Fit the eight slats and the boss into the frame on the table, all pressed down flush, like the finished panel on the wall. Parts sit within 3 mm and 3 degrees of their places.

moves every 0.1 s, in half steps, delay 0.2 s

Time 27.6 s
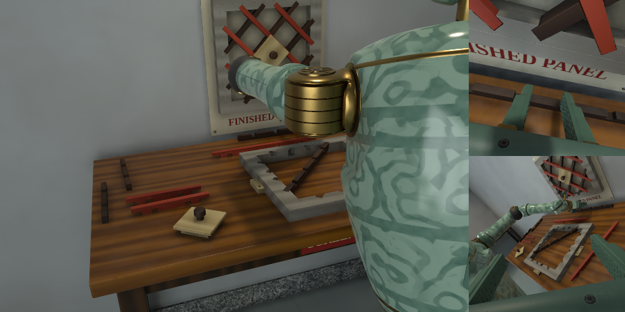C523 R673538486407515533537540584110e714589427 L536604585477557579596499528037e503547491

L492524531e525522508
L495520520e518520504
L498518510e511518501
L500516504e507514499
L500516500e505510498
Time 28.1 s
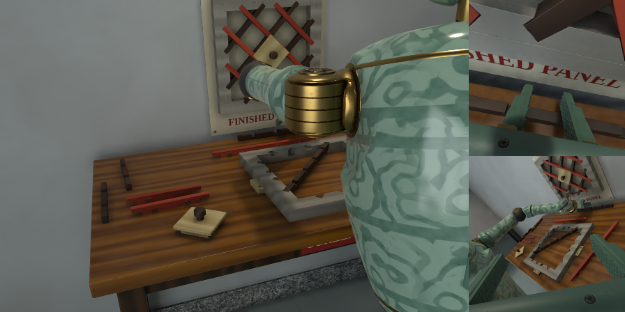C523 R673538486407515533537539584110e714589428 L534611592477557579596499528037e509553493

L500510496
L502502492
L503498484
L507498477
L507500470
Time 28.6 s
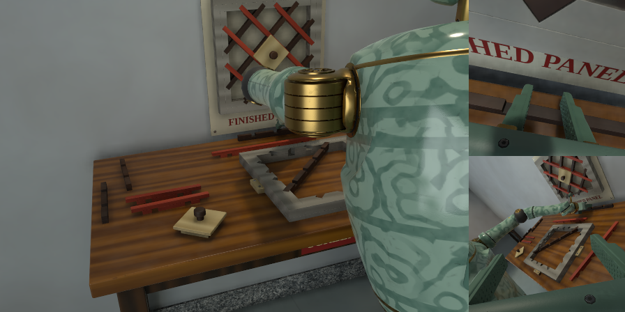C523 R673538486407515533537539584110e714589427 L534613592477557579596499528037e508554493

L509500467e481484493
L510500465e486476496
L509500467500500500500e496468500
L510500469e500466500
L508500473e500474500
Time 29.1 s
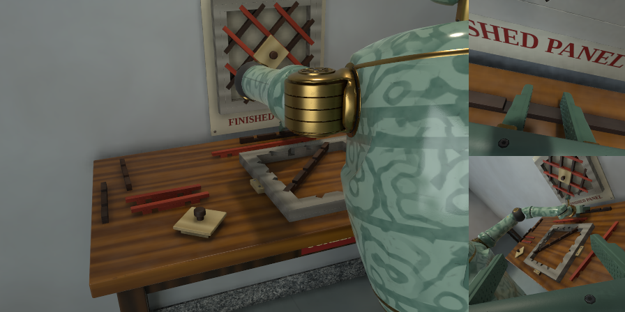C523 R673538486407515533537539584110e714589427 L536613584477557579596499528037e505549492

L505500480e500482500
L503498488498502499503e498488499
L505494494494516499500e483484494
L506488496487530500500
L506484496479544503500
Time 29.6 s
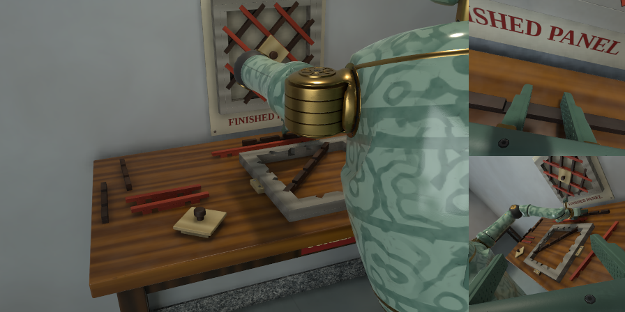C523 R673538486407515533537539584110e714589427 L538613579479558579597499526040e504543492

L508480497473552505500
L508480493474556508500
L506478492475558510500e477476487
L502476490476558513500e485482490
L501476489478556514500
